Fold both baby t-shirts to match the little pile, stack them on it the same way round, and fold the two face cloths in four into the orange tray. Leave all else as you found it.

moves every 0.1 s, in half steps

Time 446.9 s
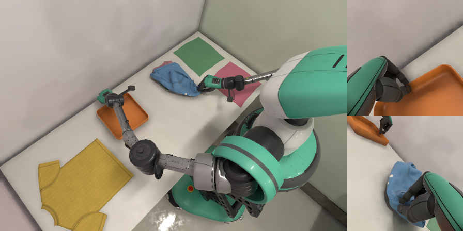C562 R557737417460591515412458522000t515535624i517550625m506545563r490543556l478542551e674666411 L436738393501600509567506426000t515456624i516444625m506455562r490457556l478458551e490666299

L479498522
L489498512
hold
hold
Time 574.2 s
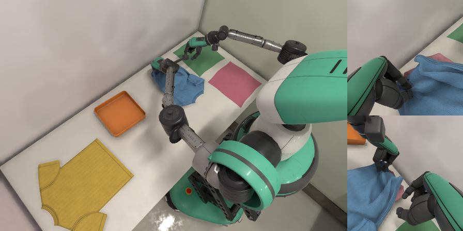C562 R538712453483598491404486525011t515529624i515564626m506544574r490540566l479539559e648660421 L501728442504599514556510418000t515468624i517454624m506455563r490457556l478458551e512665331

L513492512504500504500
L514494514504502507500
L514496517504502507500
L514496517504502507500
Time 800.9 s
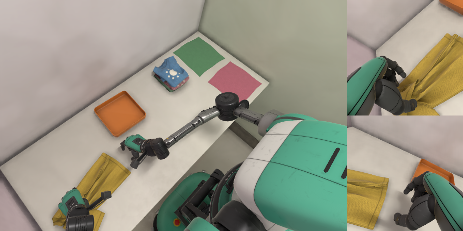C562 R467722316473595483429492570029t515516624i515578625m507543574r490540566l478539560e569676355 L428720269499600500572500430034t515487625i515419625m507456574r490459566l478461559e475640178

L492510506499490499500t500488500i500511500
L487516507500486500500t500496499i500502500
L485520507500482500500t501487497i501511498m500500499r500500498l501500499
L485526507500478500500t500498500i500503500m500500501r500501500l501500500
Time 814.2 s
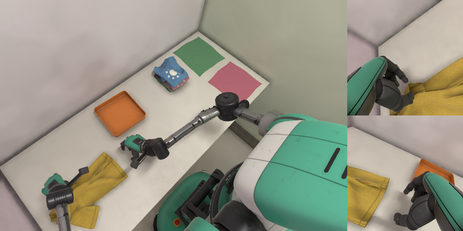C562 R467722316473595483429492570029t515516624i515578625m507543574r490540566l478539560e569676355 L408725282504600495581494441011t515472624i515435625m506457574r490460565l479461559e466658198

L480516506501512507500t500492498i501508498m500500498r500499498l500500498
L482518504500514508500t500501500i500501500m500500501r499500500l501500500
L486520503500514508500t500497500i500504500m500500499r500500499l501500499
L490522504500514508500t500505502i499494502m500500502r500500502l500500501
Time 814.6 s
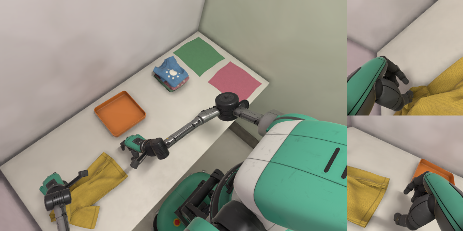C562 R467722316473595483429492570029t515516624i515578625m507543574r490540566l478539560e569676355 L404729283499600495575498434008t515470623i516438625m507457574r490459565l479461559e466660199

L494522503500510506500r500500501l500500501
L497524500500506503500
L499524499i500499500
L501524499500502503500
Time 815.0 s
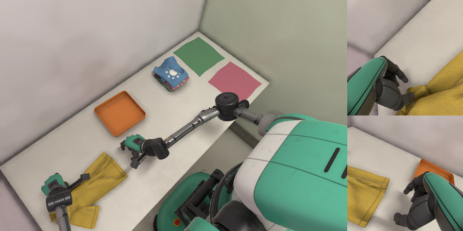C562 R467722316473595483429492570029t515516624i515578625m507543574r490540566l478539560e569676355 L403734284496600495572499430012t515473624i515434626m507457575r490459566l479461560e466661201

L500522500
L500522500500500500500
L500520500
L501514499
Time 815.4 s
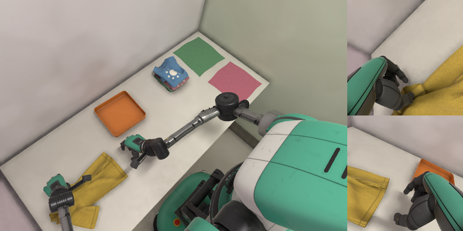C562 R467722316473595483429492570029t515516624i515578625m507543574r490540566l478539560e569676355 L403739284495600495571500430012t515473624i515434626m507457575r490459566l479461560e466663202

L500508500
L500502500
hold
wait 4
Lt500496500i500503500
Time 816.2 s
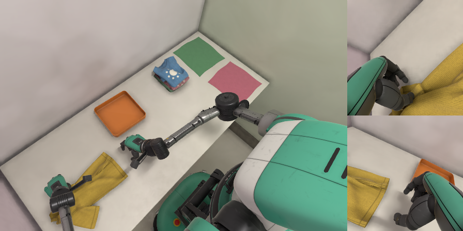C562 R467722316473595483429492570029t515516624i515578625m507543574r490540566l478539560e569676355 L403740284495600495571500430012t515473624i515434626m507457575r490459566l479461560e466664202

Lt500494500i500505500
Li500505500
Lt500495500i501506500
Lt500495500i501506500
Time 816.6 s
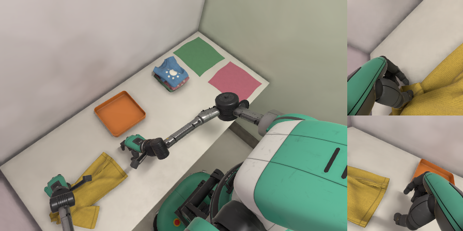C562 R467722316473595483429492570029t515516624i515578625m507543574r490540566l478539560e569676355 L403740284495600495571500430004t515467625i516440626m507457575r490459566l479461560e466664202

Lt500495500i501506500
Lt499495500i500506500
Lt499495500i500506500
Lt500495500i501506499
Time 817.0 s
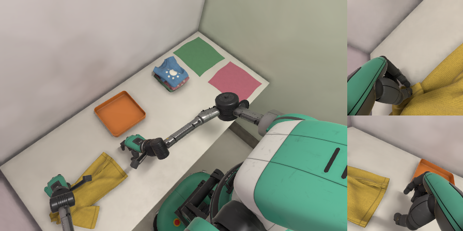C562 R467722316473595483429492570029t515516624i515578625m507543574r490540566l478539560e569676355 L403740284495600495571500430000t515461625i516446626m507457575r490459566l479461560e466664202

Lt500494500i501507498
Lt501493500
Lt500493499
Lt501491497i501507498m500500499
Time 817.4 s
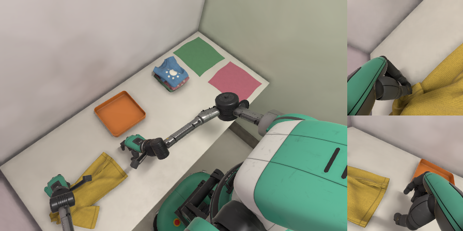C562 R467722316473595483429492570029t515516624i515578625m507543574r490540566l478539560e569676355 L403740284495600495571500430000t515460626i517449626m507457575r490459566l479461560e466664202

Lt502478491i504520491m500500497r500500498l500500498
Lt504467485i506530484r500500497
Lt505465483i507533481m500500497l501500497
Lm500500497r500500497l501499497
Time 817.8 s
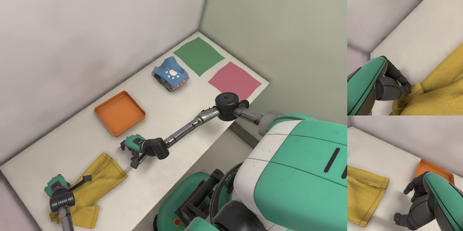C562 R467722316473595483429492570029t515516624i515578625m507543574r490540566l478539560e569676355 L403740284495600495571500430000t512457625i517450625m507457572r490459564l479461558e466664202

Lt507467484m500500497r500500497
Lm500500497l500500498
Lm500500497r500500497l500500498
Lm500500497l500500498
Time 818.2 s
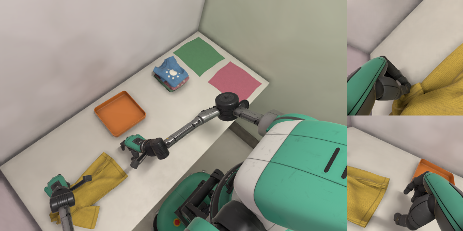C562 R467722316473595483429492570029t515516624i515578625m507543574r490540566l478539560e569676355 L403740284495600495571500430000t511456624i517450625m507456568r490460560l479460554e466664202

Lm500500497r500499497l500499498
Lm500500497r500499497l500499498
Lm500500497l500499498
Lm500499498r500499498
Lm500499498l500499499
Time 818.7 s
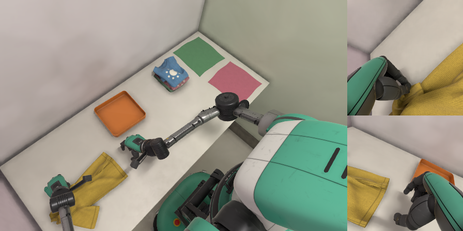C562 R467722316473595483429492570029t515516624i515578625m507543574r490540566l478539560e569676355 L403740284495600495571500430000t511456624i517450625m507455564r490458556l478459551e466664202

Lr499499499
Lr499499499
hold
Lr500499500
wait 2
L500494500
L499490501
L497484503
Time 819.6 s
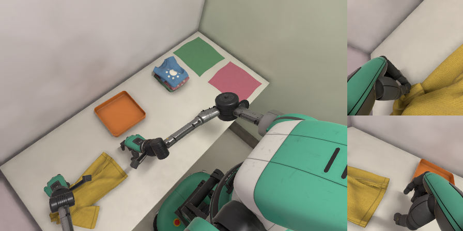C562 R467722316473595483429492570029t515516624i515578625m507543574r490540566l478539560e569676355 L402739284495600495571500430000t511456624i517450625m507455563r490457556l478458551e466664202

L496482504
L493480507
L492482509
L490484510t505486495i502514495
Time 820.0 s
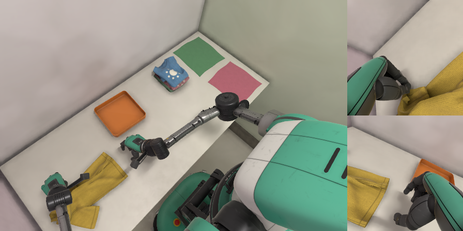C562 R467722316473595483429492570029t515516624i515578625m507543574r490540566l478539560e569676355 L401735285495600495571500430000t511456624i517450625m507455563r490457556l478458551e466663203

L490486510t505487495m500500502r500501501l501501501
L489488511t505489496i502512496m500501503r500501503l501501502e493494513
L487488513t503499499i500499500m500501505r500501504l501501503
L486490514t502499499m500501506r500501505l501501505
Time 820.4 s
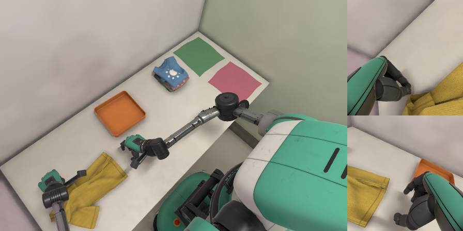C562 R467722316473595483429492570029t515516624i515578625m507543574r490540566l478539560e569676356 L399733287496600495571500430000t513459625i517449625m507456566r490458559l479459553e464662205

L487492513t502495498i501503499m500500505r500501505
L490496513t502494498m500500502r500501502l500501502
L492496509i501505498
L494498506m500500499r500500498l500500499
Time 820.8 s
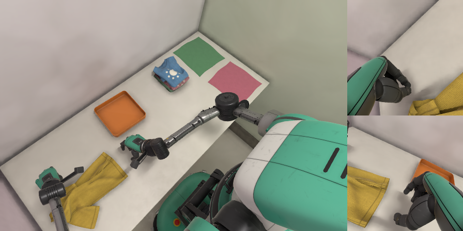C562 R467722316473595483429492570029t515516624i515578625m507543574r490540566l478539560e569676356 L396732290496600495571500430000t513459624i517448626m507456570r490459562l479460556e464663208

Lm500500498
Li501504499
hold
Lt502496498i501504499
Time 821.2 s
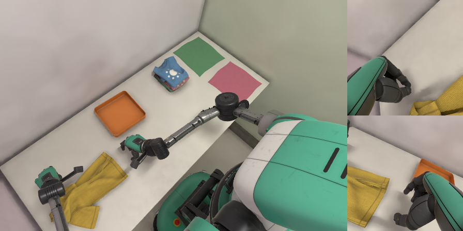C562 R467722316473595483429492570029t515516624i515578625m507543574r490540566l478539560e569676356 L396732290496600495571500430000t513458624i518448626m507456568r490459561l479460556e464663209

L503498497501494501500t501502499i500499500m500500501r500500501
L501498496503486500500t501512500i499488501m500500504r500500502l500500502
L501500493501478499500t500519500i498481500m500500506r500499503
L503500491501474499500t501517500r500499503
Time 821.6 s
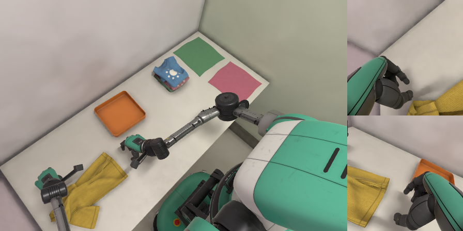C562 R467722316473595483429492570029t515516624i515578625m507543574r490540566l478539560e569676356 L396732289496600496579500438011t514472624i517435626m507457573r490459563l478460557e464663208

L504500490503468500500t500510500r500500502l500500502
L503498486503464500500
L503500486503464497500t500500501r500501501
L503498486503464497500t500499500i499500500r500501501
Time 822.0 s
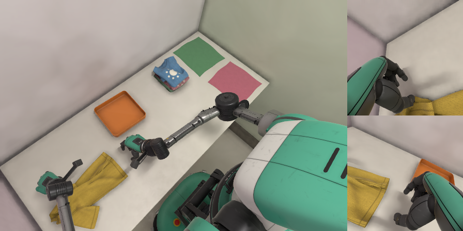C562 R467722316473595483429492570029t515516624i515578625m507543574r490540566l478539560e569676356 L397732286498600498591501459020t514478624i516429626m507456574r490459565l478460559e464664207

L504500487503464500500l501501501
L504500487503464500500i499501500
L504500487503464497500
L503500486503464497500
